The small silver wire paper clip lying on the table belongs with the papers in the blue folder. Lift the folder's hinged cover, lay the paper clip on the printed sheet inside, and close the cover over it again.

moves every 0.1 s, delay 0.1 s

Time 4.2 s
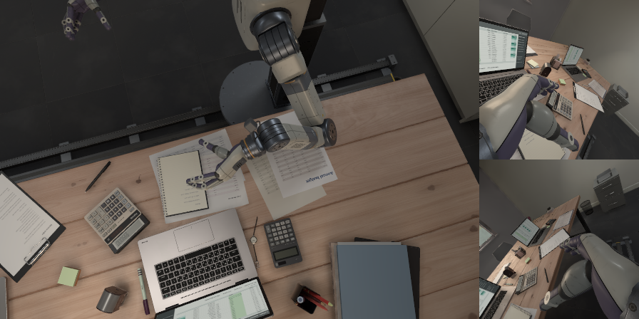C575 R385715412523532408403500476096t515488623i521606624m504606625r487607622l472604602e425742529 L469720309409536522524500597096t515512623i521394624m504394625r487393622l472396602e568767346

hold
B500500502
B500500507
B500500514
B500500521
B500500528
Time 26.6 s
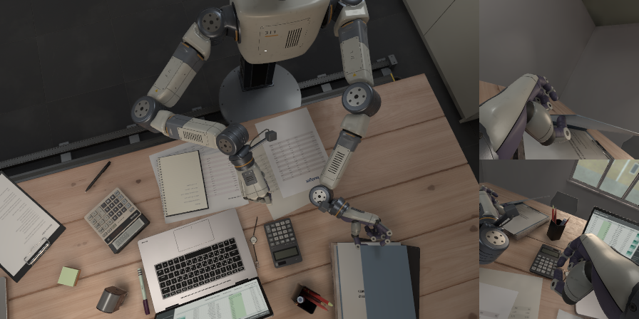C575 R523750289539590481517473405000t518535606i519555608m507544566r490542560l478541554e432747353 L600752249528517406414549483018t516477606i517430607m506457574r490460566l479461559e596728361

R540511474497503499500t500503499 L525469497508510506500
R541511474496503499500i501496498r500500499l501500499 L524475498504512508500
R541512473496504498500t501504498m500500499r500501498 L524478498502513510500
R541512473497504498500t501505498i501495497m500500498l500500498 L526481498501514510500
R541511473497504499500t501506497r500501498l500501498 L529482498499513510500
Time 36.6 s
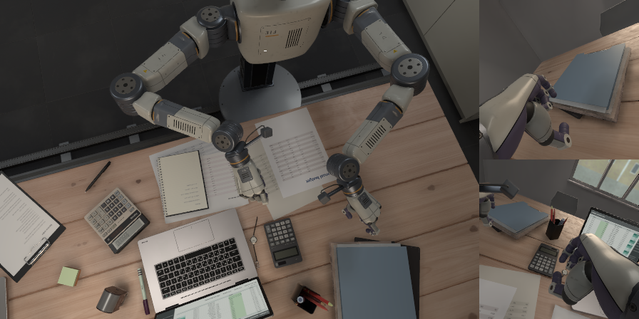C575 R517747293538591483518474405009t518530606i518564608m507543574r491540566l479539559e419720361 L591760269511592463434534567034t515487609i515420610m506457574r490460566l479461559e619708369

hold
hold
hold
hold
hold
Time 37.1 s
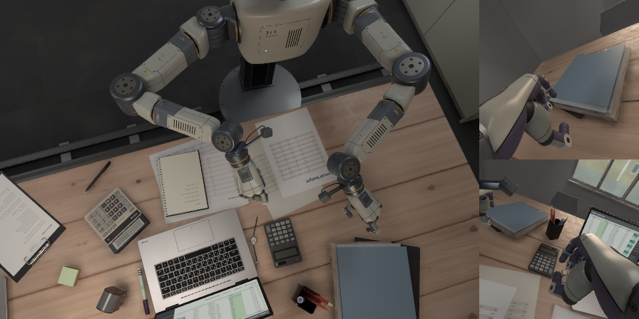C575 R517747293538591483518474405009t518530606i518564608m507543574r491540566l479539559e419720361 L591759269511593464434534567034t515487609i515420610m506457574r490460566l479461559e619708369

hold
hold
hold
hold
hold
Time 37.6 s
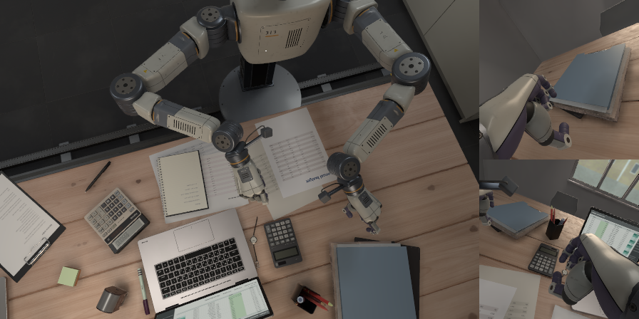C575 R517747293538591483518474405009t518530606i518564608m507543574r491540566l479539559e419720361 L591759269511593464434534567034t515487609i515420610m506457574r490460566l479461559e619708369

done
